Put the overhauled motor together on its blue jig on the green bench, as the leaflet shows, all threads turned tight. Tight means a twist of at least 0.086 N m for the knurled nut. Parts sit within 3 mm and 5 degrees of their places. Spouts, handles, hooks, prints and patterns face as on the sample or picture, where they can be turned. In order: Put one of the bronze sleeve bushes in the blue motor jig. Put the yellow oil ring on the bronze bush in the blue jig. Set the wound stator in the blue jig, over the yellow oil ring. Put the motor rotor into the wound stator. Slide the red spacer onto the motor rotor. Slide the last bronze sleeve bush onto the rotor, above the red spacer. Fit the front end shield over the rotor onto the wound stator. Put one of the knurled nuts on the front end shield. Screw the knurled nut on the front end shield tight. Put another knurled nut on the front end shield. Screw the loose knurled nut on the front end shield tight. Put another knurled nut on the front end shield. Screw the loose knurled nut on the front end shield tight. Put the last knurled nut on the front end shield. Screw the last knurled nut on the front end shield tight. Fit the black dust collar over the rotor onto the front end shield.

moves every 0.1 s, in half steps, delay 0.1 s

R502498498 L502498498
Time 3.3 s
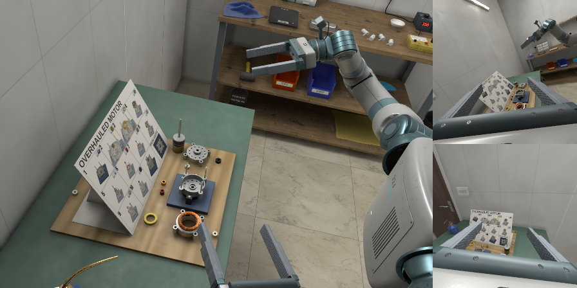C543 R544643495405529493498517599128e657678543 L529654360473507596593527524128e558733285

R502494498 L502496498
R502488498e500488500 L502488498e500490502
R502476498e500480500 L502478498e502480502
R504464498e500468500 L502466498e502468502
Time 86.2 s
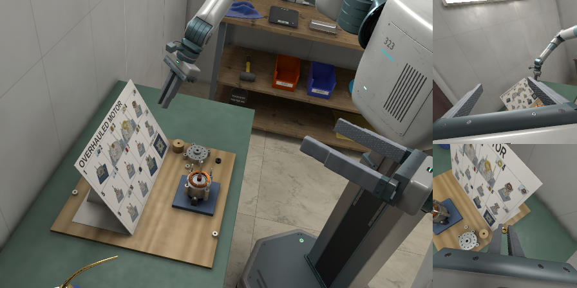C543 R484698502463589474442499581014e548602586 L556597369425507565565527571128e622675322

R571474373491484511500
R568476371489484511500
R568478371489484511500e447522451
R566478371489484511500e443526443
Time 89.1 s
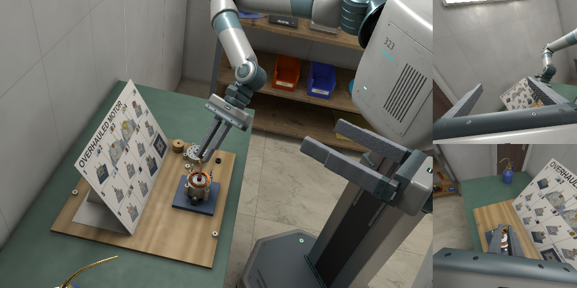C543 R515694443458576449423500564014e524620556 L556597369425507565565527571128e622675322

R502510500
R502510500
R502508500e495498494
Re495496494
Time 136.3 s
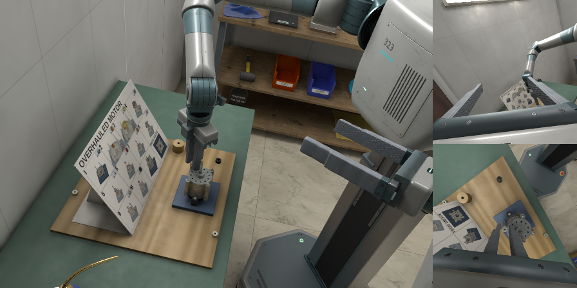C543 R510711453500600500569500427023e509601527 L556597369425507565565527571128e622675322

hold
hold
hold
R502498500500548500489
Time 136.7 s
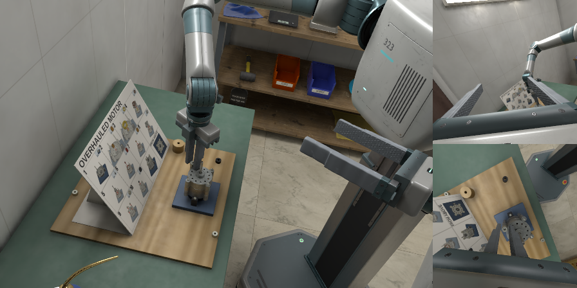C543 R510711453500600500571500430023e509601526 L556597369425507565565527571128e622675322

R502498502500594500500
R504500500500632500500e503520510
R504500500500642500500
R504500500500646500500
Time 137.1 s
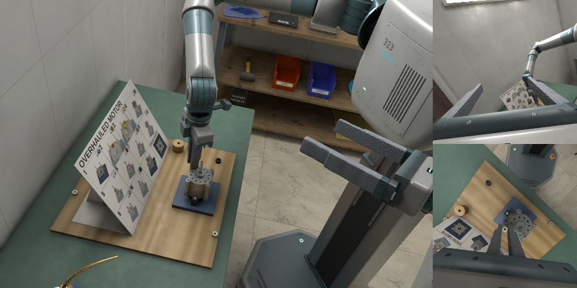C543 R510711453500600500516500401015e509603528 L556597369425507565565527571128e622675322

R504498500500646500500
R504498500498646500500e505524508
R504498500498646500500
R504498500500646500500
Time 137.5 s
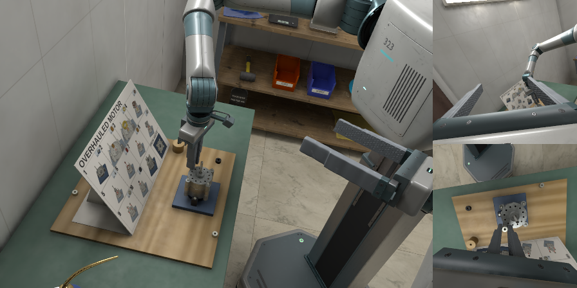C543 R510711453500600500436500424015e510608530 L556597369425507565565527571128e622675322

R502498500500646500500
R502498500500644500500
R502498500498644500500e507526507
R502498500498646502500
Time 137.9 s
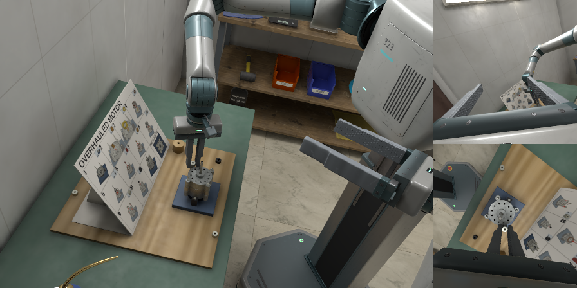C543 R510711453500600500400500498015e511612532 L556597369425507565565527571128e622675322

R502498500498646502500
R502498500500646502500e507528505
R502498500500646500500
R502498500500646500500e504520504
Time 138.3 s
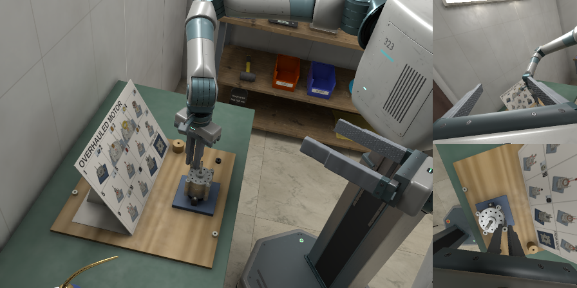C543 R510711453500600500433500574015e513617533 L556597369425507565565527571128e622675322

R502498500500646500500
R502498500500646500500
R502498500500646500500
R502498500500646500500e509528505
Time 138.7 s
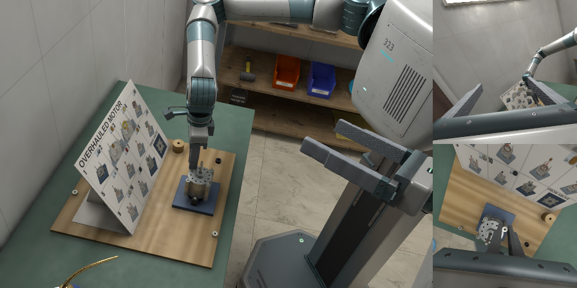C543 R510711453500600500513500599015e514621535 L556597369425507565565527571128e622675322

R502498500500646500500
R502498500500646502500
R502498500500638502500e508524503
R502498500500598500500
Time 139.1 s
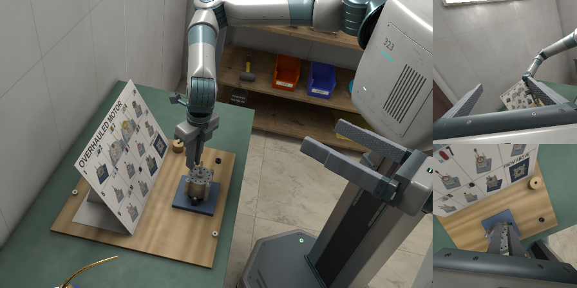C543 R510711453500600500583500556015e516626536 L556597369425507565565527571128e622675322

R502498500498552500500
hold
hold
hold
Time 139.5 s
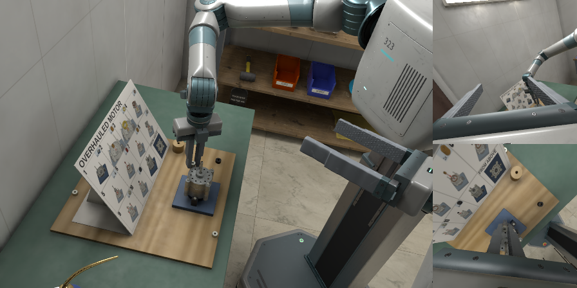C543 R510711453500600500593500536015e516627536 L556597369425507565565527571128e622675322

hold
R502498500500452500510
R502498500500404500507
R502498502500368500500e489474493
R502498502500358500500
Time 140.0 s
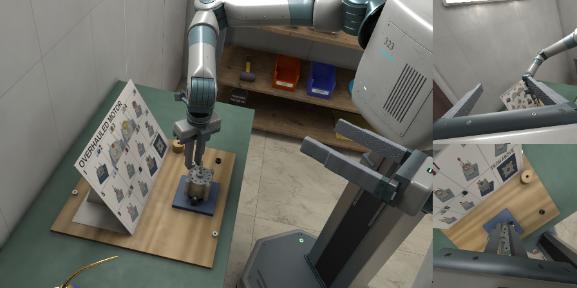C543 R510711452500600500570500571022e515625535 L556597369425507565565527571128e622675322

R502498502500356500500
R502498502500354500500e489470489
R502498500500354500500
R502498502500354500500
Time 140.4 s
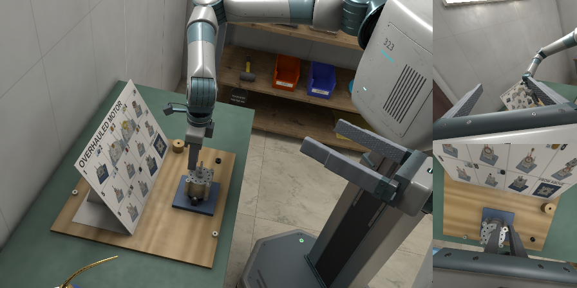C543 R510711453500600500493500600022e513620534 L556597369425507565565527571128e622675322

R502498500500354500500
R502498502500354500500e491472489
R502498500500354500500
R502498502500354500500
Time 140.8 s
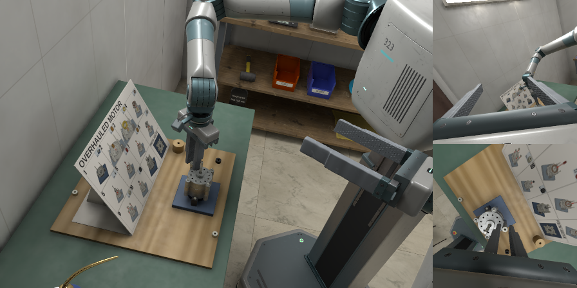C543 R510711453500600500420500560022e512615533 L556597369425507565565527571128e622675322

R502498500500354500500e493476491
R502498502500354500500
R502498500500354500500
R502498502500356500500e493474487
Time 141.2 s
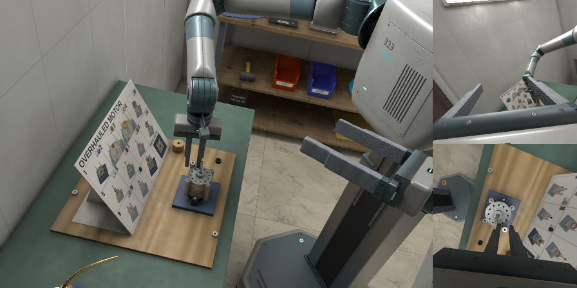C543 R510711452500600500402500478022e511611531 L556597369425507565565527571128e622675322

R502498502500356500500
R502498502500354500500
R502498502502354500500e493472485
R502498500502354500500
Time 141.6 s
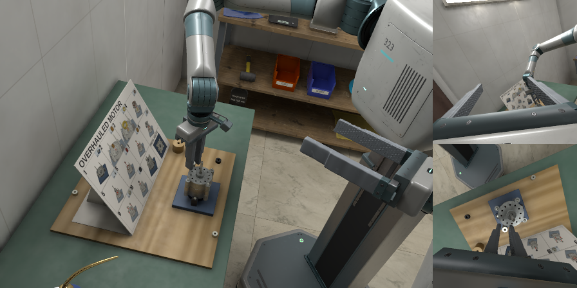C543 R510711453500600500452500412022e510607530 L556597369425507565565527571128e622675322

R500498500502354500500
R502498500500354500500
R502498502500354500500e495474488
R502498502500362500500
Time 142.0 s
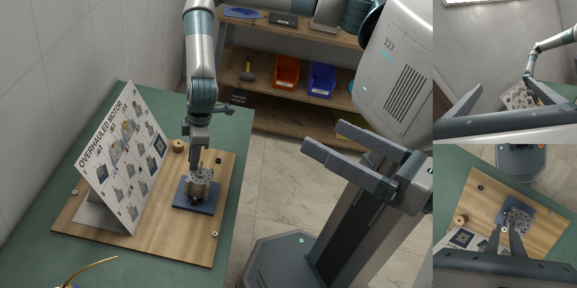C543 R510711452500600500535500406022e509603528 L556597368425507565565527571128e622675322

R502498502500402500500
R502498500500448500500
hold
hold
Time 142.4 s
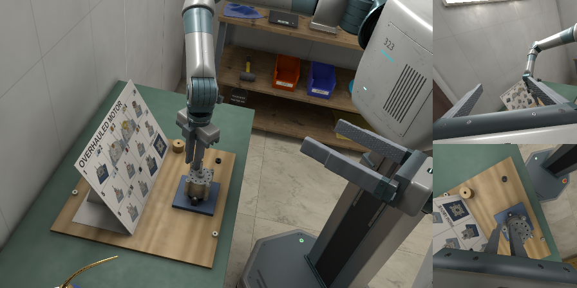C543 R510711452500600500571500430022e509601526 L556597369425507565565527571128e622675322

hold
hold
R502498502500546500487
R502498502500594500500
R502498502500630500500e503520508
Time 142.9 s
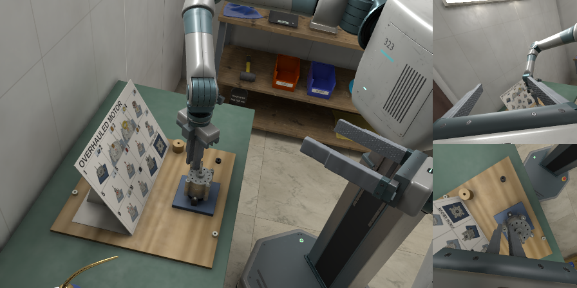C543 R510711453500600500555500416014e509602527 L556597369425507565565527571128e622675322

R502498500500640500500
R502498500500642500500
R502498500500644500500
R502498500498644500500e505524510
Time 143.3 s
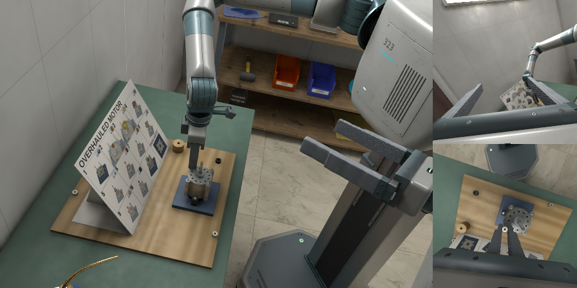C543 R510711453500600500476500403014e510606529 L556597369425507565565527571128e622675322

R502498500498644500500
R502498500498642500500
R502498500500642500500e505524508
R502498500500642500500
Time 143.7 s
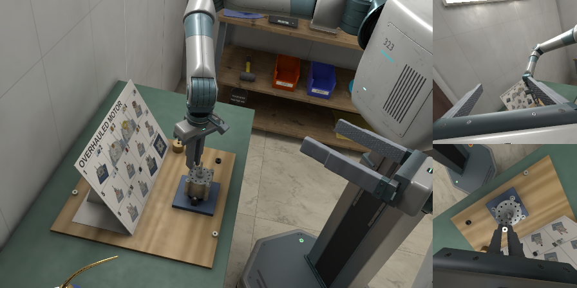C543 R510711453500600500411500454014e511610531 L556597369425507565565527571128e622675322

R502498500500642500500
R502498500498644500500e507524507
R502498500498644502500
R502498500500644502500
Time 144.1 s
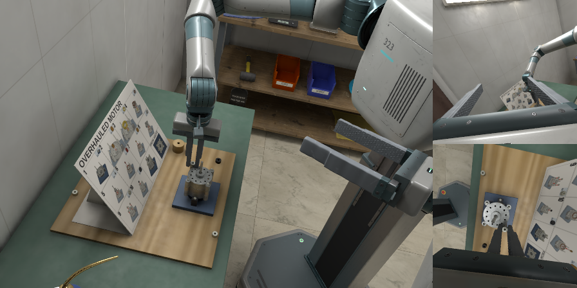C543 R510711453500600500406500535014e512614532 L556597369425507565565527571128e622675322

R502498500500642500500
R502498500500642500500e507526507
R504498500500634500500
R504498500500596500500
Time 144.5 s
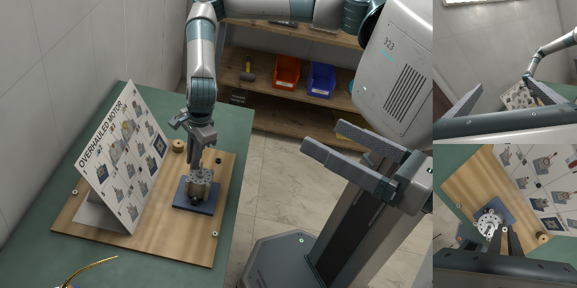C543 R510711453500600500463500593014e513619534 L556597369425507565565527571128e622675322

R504498500500552500500
hold
hold
hold
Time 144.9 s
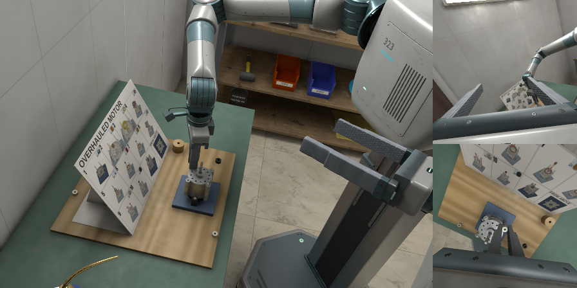C543 R510711453500600500485500599014e514620534 L556597369425507565565527571128e622675322

hold
R504498500500530500500
R504498500500560500500e502510500
R504498500498586500500
R504498500500588500500
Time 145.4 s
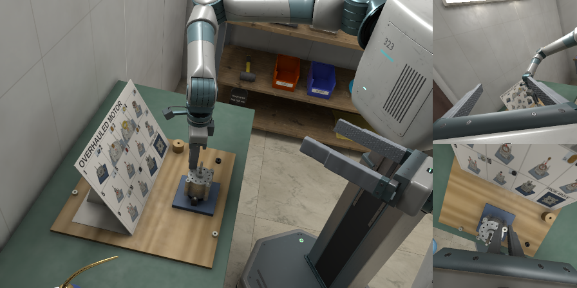C543 R510711453500600500505500600014e514621535 L556597369425507565565527571128e622675322

R502498500500564500500
hold
hold
hold
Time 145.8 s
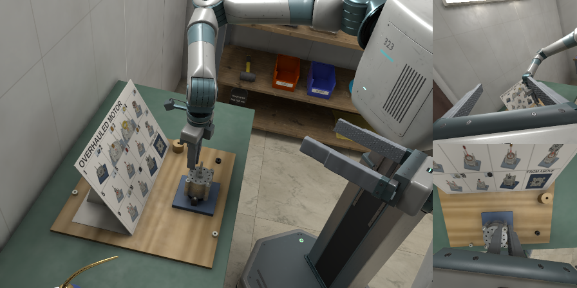C543 R510711453500600500539500592014e515623535 L556597369425507565565527571128e622675322

hold
R504498500500532500500e500502500
R504498500500562500500
R504498500500586500500
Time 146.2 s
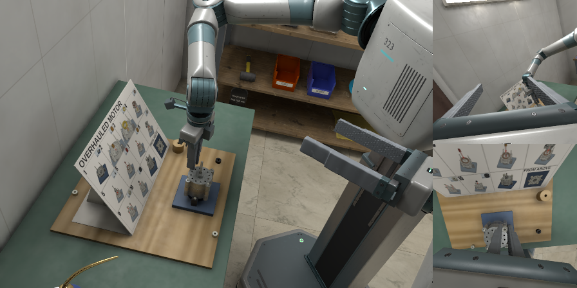C543 R510711453500600500552500585014e515623535 L556597369425507565565527571128e622675322

R504498500498588500500
R504498500498564500500e504512502
hold
R502498500500512500500
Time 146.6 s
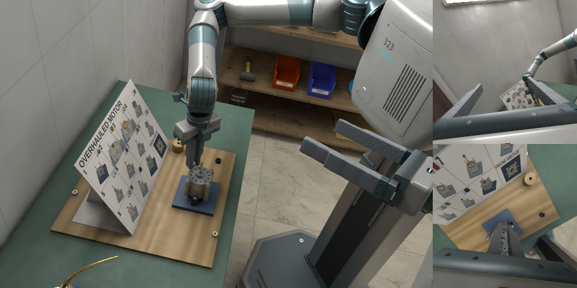C543 R510711453500600500581500558014e516626536 L556597369425507565565527571128e622675322

hold
hold
hold
R502498500500456500510
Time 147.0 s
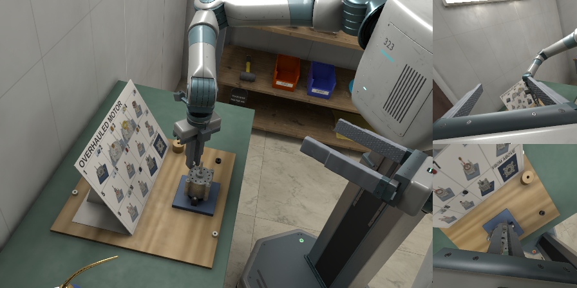C543 R510711453500600500582500557014e516626536 L556597369425507565565527571128e622675322

R502498500500410500508
R502498502500376500500e491476493
R502498502500368500500
R502498502500366500500e489470491
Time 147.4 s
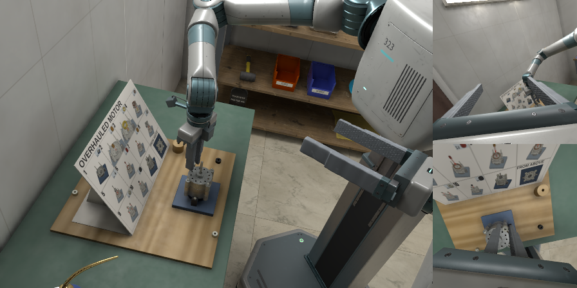C543 R510711452500600500536500593022e514622535 L556597369425507565565527571128e622675322

R502498502500364500500
R502498502500364500500
R502498500500364500500e491474491
R502498500500364500500
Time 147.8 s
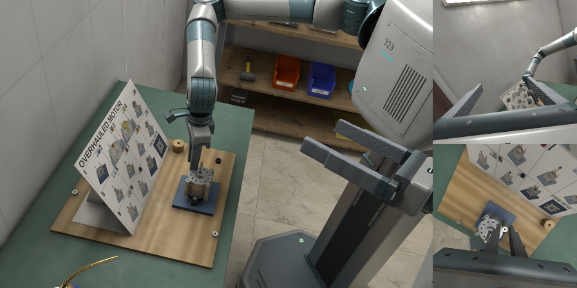C543 R510711453500600500458500591022e513618534 L556597369425507565565527571128e622675322

R502496500500364500500
R502498502500366500500e493478491
R502498502500372500500
R502498502500410500500
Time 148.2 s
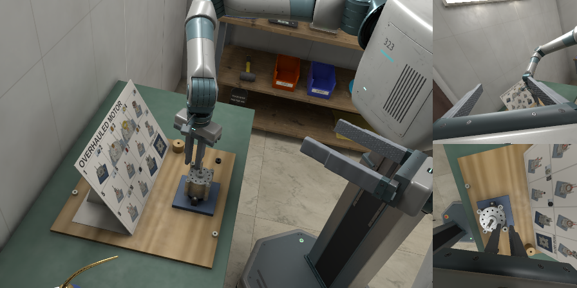C543 R510711453500600500406500535022e512614532 L556597369425507565565527571128e622675322

R502498502500452500500
hold
R502498500500496500500
hold
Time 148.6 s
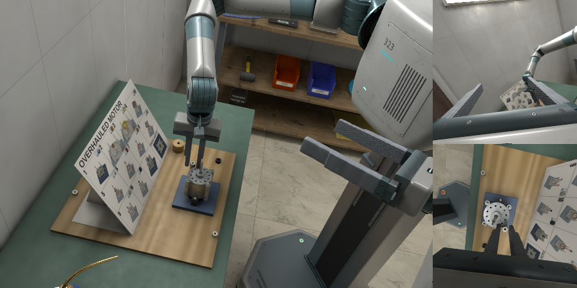C543 R510711453500600500401500514022e512613532 L556597369425507565565527571128e622675322

hold
R502498502500548500487e500502500
R502498502500594500500
R502500502500630500500
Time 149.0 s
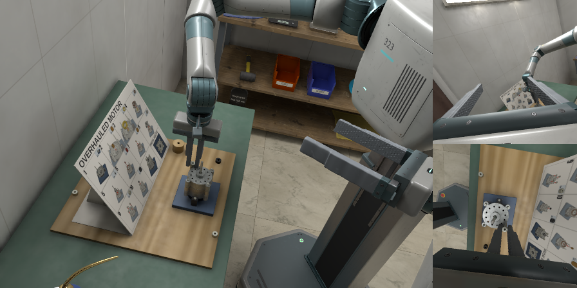C543 R510711452500600500406500535014e512614532 L556597369425507565565527571128e622675322

R502500502500638500500
R502498502498606500500
R504498502500560500500
R504498502500522500500
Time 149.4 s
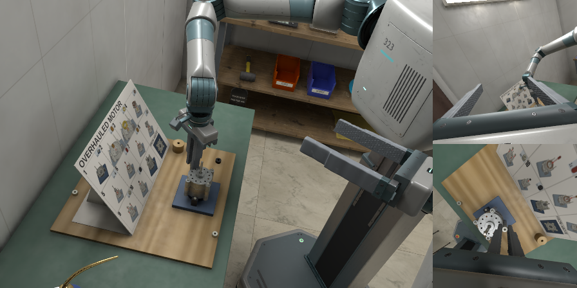C543 R510711453500600500447500584014e513618534 L556597369425507565565527571128e622675322

R504498502500506500500
hold
hold
hold
R504498502500530500500e500502498
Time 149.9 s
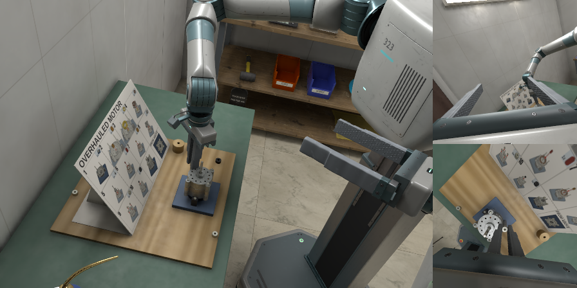C543 R510711453500600500449500586014e513618534 L556597369425507565565527571128e622675322

R504498502500560500500
R504498502500584500500
R504498502500586500500
R504498500500564500500e502510500
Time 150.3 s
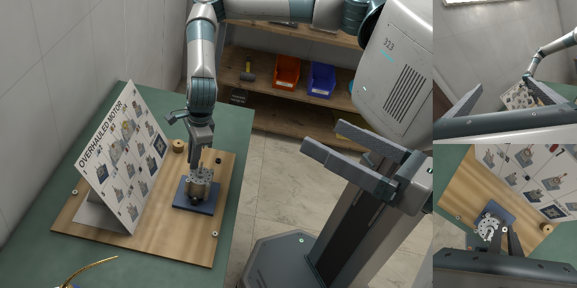C543 R510711453500600500481500598014e514620534 L556597369425507565565527571128e622675322

hold
hold
hold
hold
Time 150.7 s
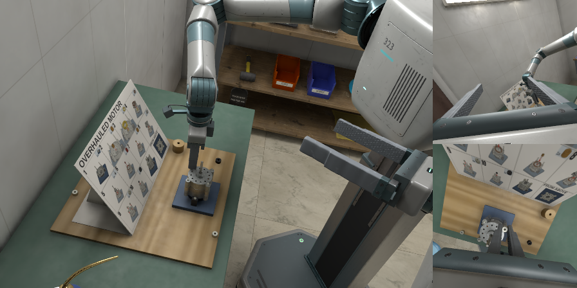C543 R510711453500600500502500600014e514620534 L556597369425507565565527571128e622675322

R504498500498530500500
R504498500498562500500
R504498500498586500500
R504498500498588500500e504514502
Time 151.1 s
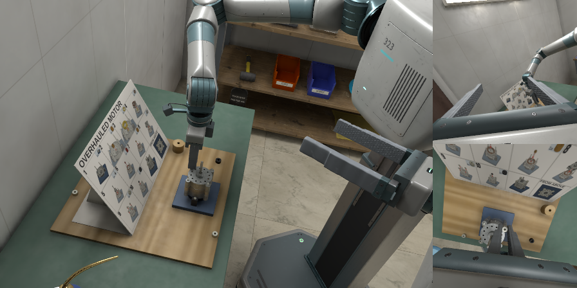C543 R510711453500600500523500597014e514622535 L556597369425507565565527571128e622675322

R504498500500562500500
R504498500500534500500
hold
hold
